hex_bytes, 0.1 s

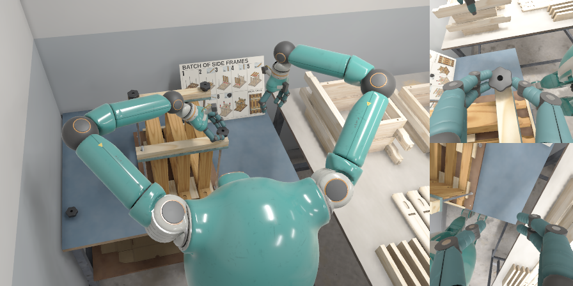R 270 937 989, 0 100 0, 80 0 60, 53, tips 0 -36 145, 12 34 146, -12 35 147. L 84 972 884, 70 70 16, 9 14 -99, 32, tips 0 25 145, 12 -23 146, -12 -25 146. Base. Camera 1360, 5 76 65, 100 -7 0

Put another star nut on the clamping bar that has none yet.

80080080080080080093D8008008008008008008008008007E280581C800800800DDA800800800800800800800800800800800800
